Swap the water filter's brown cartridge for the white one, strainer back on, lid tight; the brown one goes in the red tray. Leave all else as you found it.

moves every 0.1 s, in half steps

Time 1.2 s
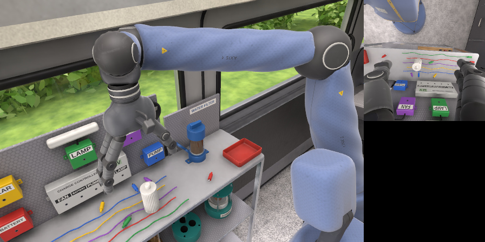C533 R468593353500600500421500439152t500408677i515590678m485590678e576544384

R500498498
hold
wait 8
R501496496
R501486496e498488500
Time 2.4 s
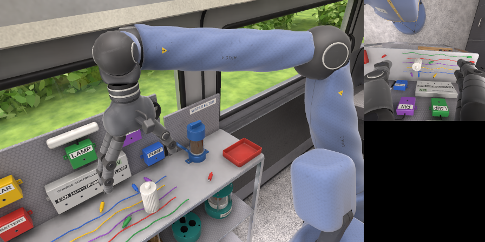C533 R468593353500600500421500439152t500408677i515590678m485590678e576544384

R502474498e498474498
R500462498e497462497
R500454498e497460505
R500444498e498460517
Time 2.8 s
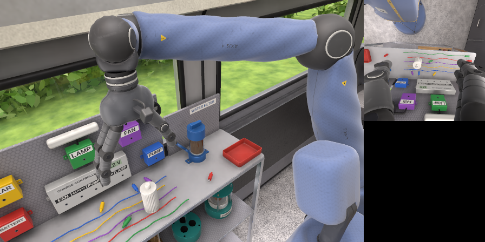C533 R468586353500600500421500439152t500408677i515590678m485590678e576537385

R502446498e497460515
R501452496e497458507
R499456496e498458498
R500456498e498458500
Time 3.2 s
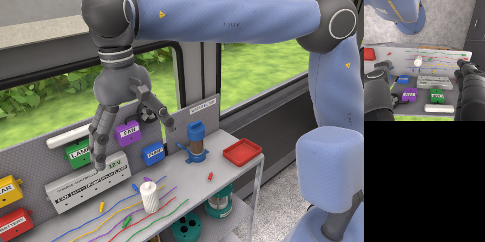C533 R468575353500600500421500439152t500408677i515590678m485590678e576528386

R500456498e498458502
R500458498e498458498
R499460496e498458498
R501458496e498458500
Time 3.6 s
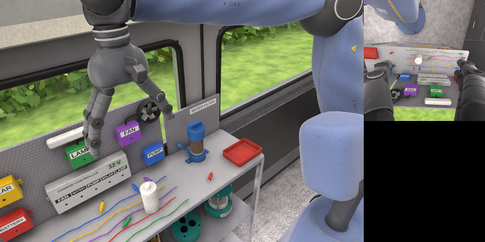C533 R468566353500600499421500439152t500408677i515590678m485590678e576519386

R502456498e497458503
R502454498e498458502
R499456496e498458500
R499456496e497460503
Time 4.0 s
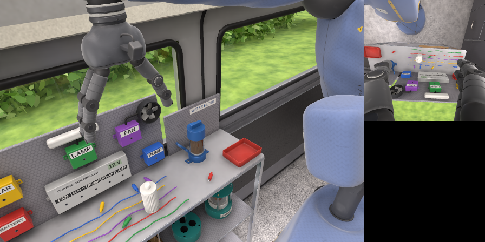C533 R468557353500600499421500439152t500408677i515590678m485590678e576510386

R500458498e496460501
R502464498e499458494
R501474496e498460484
hold
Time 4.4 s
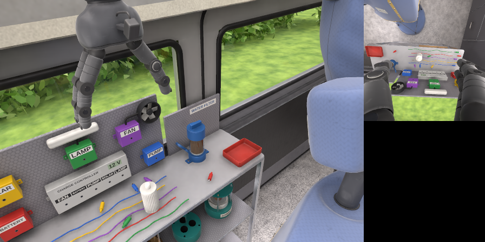C533 R468550353500600499421500439152t500408677i515590678m485590678e576501384

hold
hold
R500496500
hold
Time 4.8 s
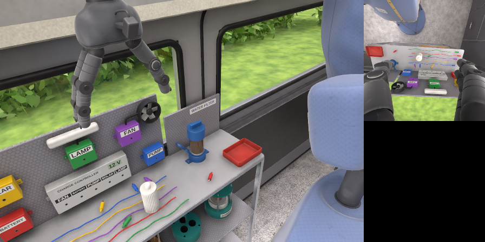C533 R468550353500600499421500439152t500408677i515590678m485590678e576500384

hold
hold
R501498496500504500500
R501498496500506500500
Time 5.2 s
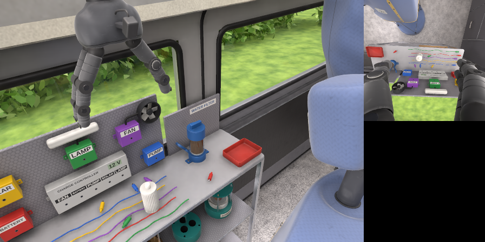C533 R468550353500600499419500441152t500408677i515590678m485590678e576500384

R503498495498510498500
R503500495498514498500
R503502495497520497500
R503502493497524497500e499502513
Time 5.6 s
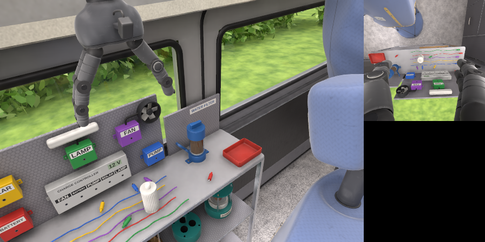C533 R469550352502600497413500451152t500408677i515590678m485590678e577500384

R503502493495526497500
R503502493495530497500
R505500493495534495500
R506500492495538495500e504502519
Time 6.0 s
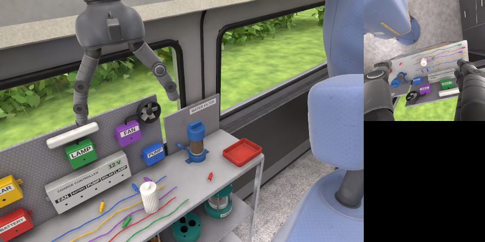C533 R469551351504600493404502472152t500408677i515590678m485590678e578500386

R505502493494542493500e506502519
R502504491494546493500
R504504491494548491500
R504504491494552491500e507500521
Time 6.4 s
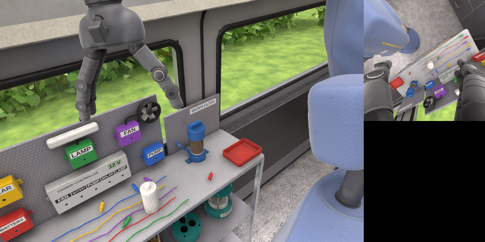C533 R470552350507599487400508506152t500408677i515590678m485590678e580500390

R503506493494554491500e507502521
R501506496493558489500
R501506496495560487500
R501506496495564487500
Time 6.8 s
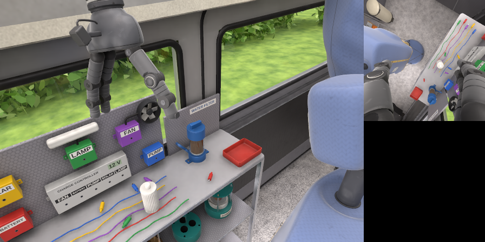C533 R471554349509598480414517547152t500408677i515590678m485590678e582500394

R499506494495566487500
R499508496496568484500
R498510500496570482500
R498512502496572482500
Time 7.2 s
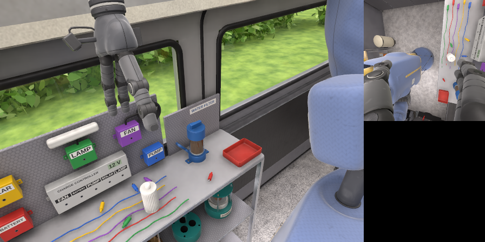C533 R470556349508596472451528582152t500408677i515590678m485590678e586500399

R499512504498574482500
R499514504497574480500
R497514507497576480500
R497516513499578478500
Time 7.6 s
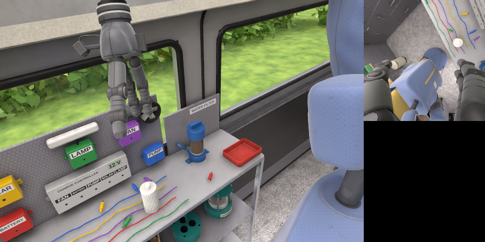C533 R470559351506594466507533594152t500408677i515590678m485590678e590501404

R499518513499578478500
R497520515499578478500e518500516
R500520518500580475500
R501522520500580475500
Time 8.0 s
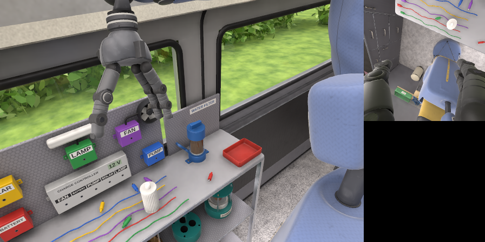C533 R470564356502593463563527572152t500408677i515590678m485590678e594501409

R503524524500580475500
R504524528500580475500
R507528529502580473500
R508528533502580475500
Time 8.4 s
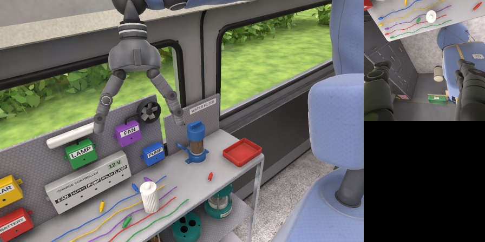C533 R471570362498593463597511523152t500408677i515590678m485590678e598502414

R510528533502578475500
R514528536502578475500
R515530538503578477500
R519530539505576476500
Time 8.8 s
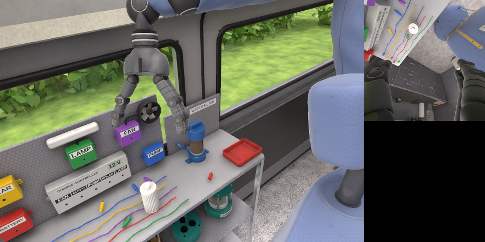C533 R474576371494594466594494466152t500408677i515590678m485590678e603504420

R522528540505574476500
R523528540505572478500
R523528540506572480500
R528528541506570480500
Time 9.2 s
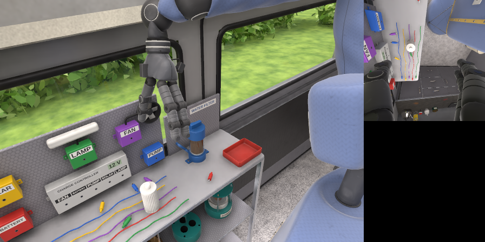C533 R479582381492596472561483422152t500408677i515590678m485590678e607505424

R528526541506568480500
R530526540506566482500
R532524540507564484500
R533522538507560484500e513506513
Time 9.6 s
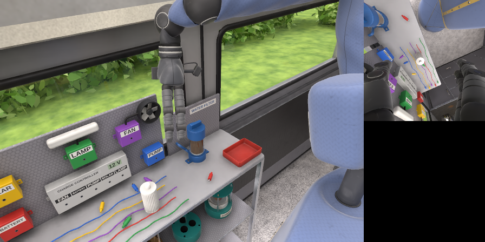C533 R485588390492597479515481403152t500408677i515590678m485590678e611507427

R533520538507558486500e509506514
R533520536509554486500e511506512
R534518533509552488500
R533516529508550488500
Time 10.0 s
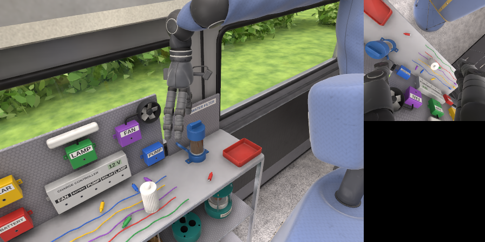C533 R493593399494599487473486405152t500408677i515590678m485590678e614508431

R533514529508546490500
R531512528508542492500e509506510
R531510526508540492500e507506513
R528510524506536492500e506504509
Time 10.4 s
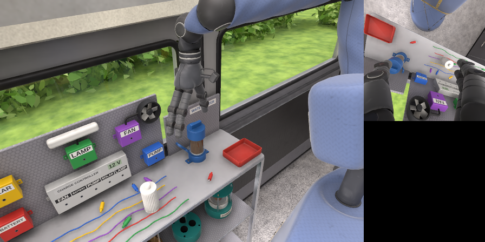C533 R500596405496600493444492417152t500408677i515590678m485590678e617510433

R525508519507532494500e506502507
R522508517507530494500e506504507
R522506515505526495500e505504505
R519504512505522495500e505504503
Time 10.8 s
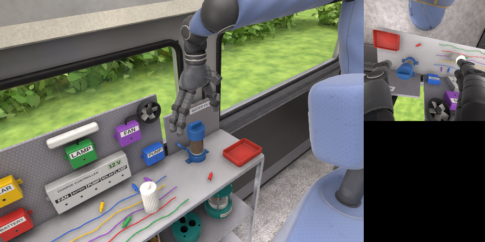C533 R505598410498600497428497431152t500408677i515590678m485590678e618510435

R516502509505518497500e503502503
R512502506503514497500
R509502504503510497500
R505500503502506500500
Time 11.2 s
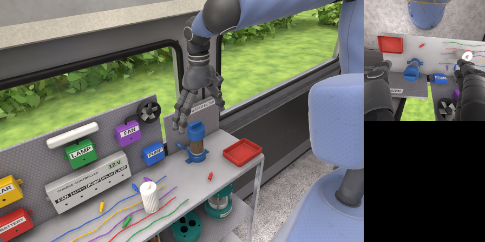C533 R507598412500600500422500438152t500408677i515590678m485590678e619511435

R502498500502504500500
hold
hold
hold
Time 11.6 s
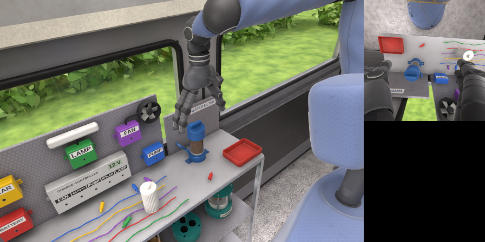C533 R507598412500600500421500439152t500408677i515590678m485590678e619510435

hold
R499498496
R499496494
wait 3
R499508515t500507500i500493500m500493500
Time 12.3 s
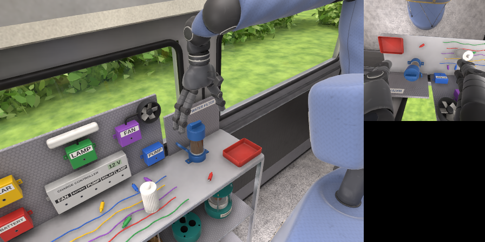C533 R507598412500600500421500439152t500408677i515590678m485590678e619510435

R500520535t500512500i500488500m500488500
R500532555t500511500i500489500m500489500
R503538567t500509499i500490499m500490499
R503538567500500500500t500507500i500489500m500489500
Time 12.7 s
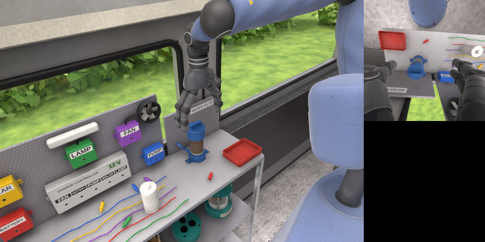C533 R507604423500600500421500439132t500422677i515576678m485576678e619514440

R501532557t500506500i500489500m500489500e506518527
R499522539t500506500i500488500m500488500e504510516
R500514525t500507500i500489500m500489500
R501508514t500507500i500489500m500489500
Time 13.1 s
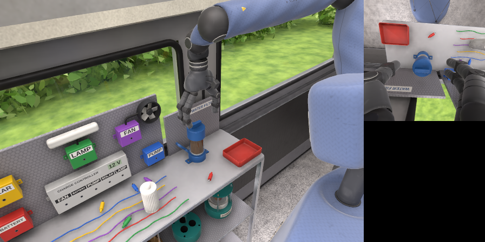C533 R508610433500600499421500439109t500430677i515562678m485562678e620517445

R500504510t500508500i500495500m500495500
R501502504t500509500i500495500m500495500
R500500500t500509500
R500498498t500499500
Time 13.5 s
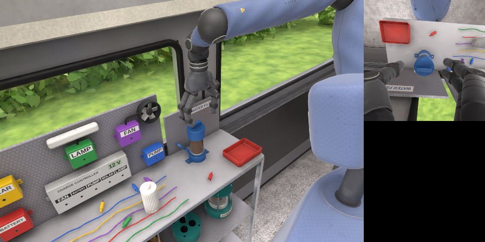C533 R508611435500600500421500439092t500440677i515555678m485555678e620517446

Rt500509500i500490500m500490500
Rt500503500i500499500m500499500
Rt500504500
R498500498500502500500t500501500i500503500m500503500
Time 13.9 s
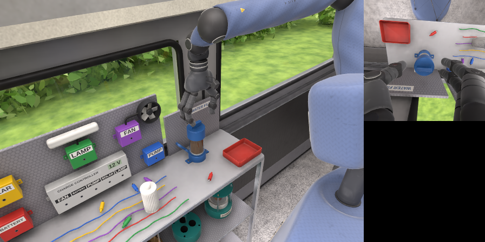C533 R508611435500600500421500439084t500445677i515551678m485551678e620517445

R493508506500514500500
R489518513500528500500
R486522518502536500500
R486524518502536500500e484516520
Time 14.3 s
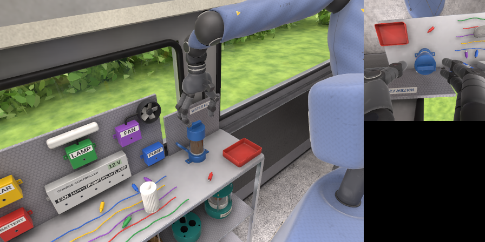C533 R506615438500600500412500453084t500446677i515552678m485552678e617520449

R487526513500536500500e486516522
R490526510500536500500
R493530506500536500500
R497532503502536500500
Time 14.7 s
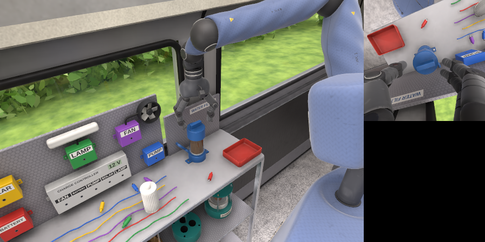C533 R503621440500600499402500478084t500446677i515552678m485552678e614523454

R498532500502536502500
R500528498500532502500
R499520496500524500500e498516517
R499514496500516500500e495508507
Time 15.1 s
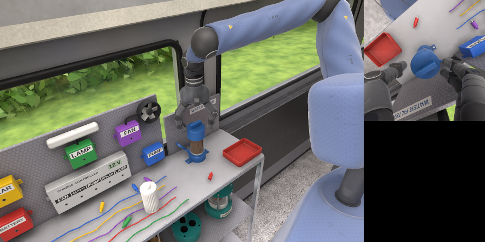C533 R503627441500600500400500501084t500446677i515552678m485552678e613527458

R499508496500510500500
R500504498500506500500
R500500498500504500500
hold
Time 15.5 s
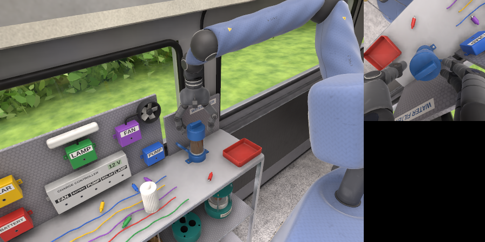C533 R503629441500600500400500507084t500446677i515552678m485552678e612528459

hold
hold
R501498494t500504500i500495500m500495500
R500496492
Rt500504500i500495500m500495500
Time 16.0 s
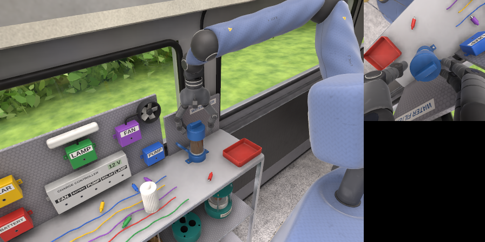C533 R503629440500600500400500507078t500448677i515549678m485549678e613528459

Rt500505498i500495496m500495496
R499498496t500505496i500495494m500495494
Rt500505494i500495492m500499500
Rt500505492i500501501m500501502
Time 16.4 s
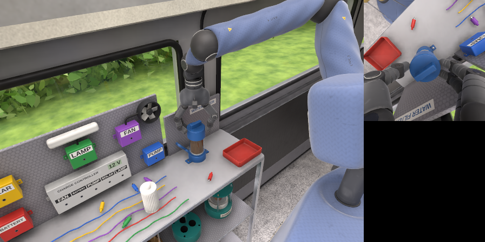C533 R503629440500600499400500507068t500454673i515544673m485546675e612528459

Rt500505501i500496501m500494499
Rt500514501i500487500m500484496
Rt500523498i500479495m500477493
Rt500526494i500478494m500476493
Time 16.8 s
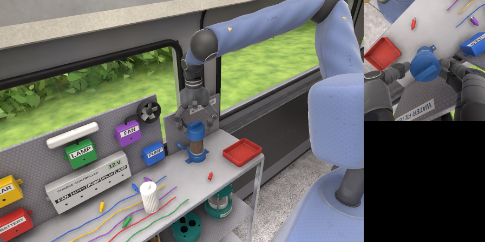C533 R503628440501600499400501507065t500457673i515543674m485545675e612528459

Rm500476493
R500498498500478502500
R500498498501440504500e511494493
R500496498501412504500i500480495
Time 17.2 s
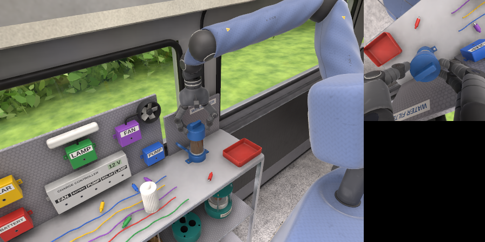C533 R503628440502600499401502488064t500456673i515542674m485544675e611526457

R500496498501402504500e515488486
R499496496499400504500
R499496496499400504500e518488488
R497496497497400505500
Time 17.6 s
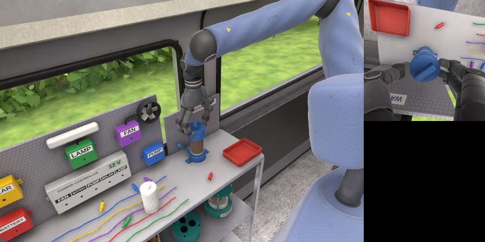C533 R503628441502600501433502426064t500456673i515542674m485544675e612523452

R497496495497402505500e515488486
R497496495497402503500
R496496493497402503500
R496494493497400503500e514490489
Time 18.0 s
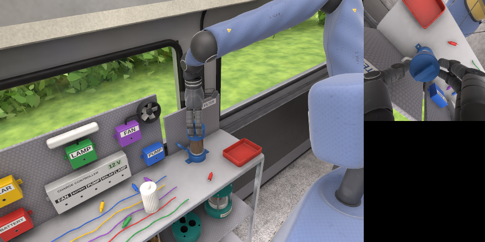C533 R503628441501600502498502400064t500455673i515541674m485542675e613519447

R498494492495400503500e514488482
R498494490494398501500e510488481
R498494490496396499500e506488482
R498494490496396499500i500482496m500480494e502488483
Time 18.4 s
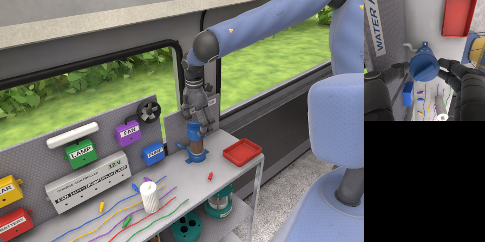C533 R503628441500600502566502425064t500454673i515541674m485542675e614515441

R498494490496396499500e503486479
R499494488495396497500e500486475
R501494487495398497500e496484474
R501494487497398497500e493484471
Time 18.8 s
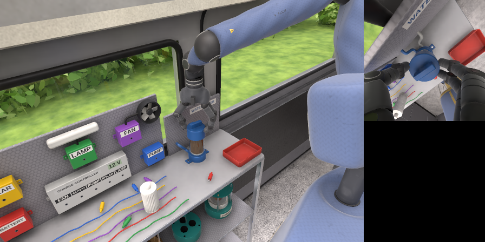C533 R503628441498600501600502491064t500455673i515541674m485542675e616511436

R501494487497396497500e490482467
R503492487499396496500
R503492487499396496500
R504492489501396496500e485480460
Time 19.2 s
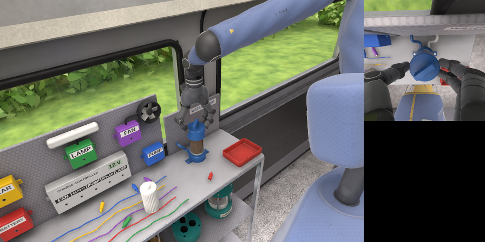C533 R502628441498600500579502562064t500455673i515541674m485543675e615508430

R506492488501396496500e483478453
R506492490501398496500e485478452
R506492492502398498500e485480452
R506492492503398497500
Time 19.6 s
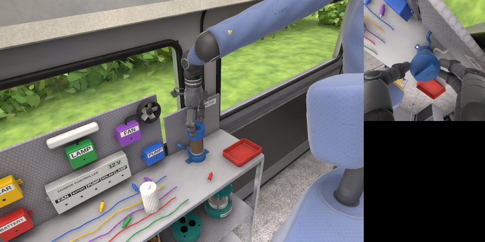C533 R502628440499600499515501599064t500456673i515542674m485544675e614504421

R507492494503398497500
R507492494504428499500
R505492497502468500500
Rt500526493i500478494m500477494
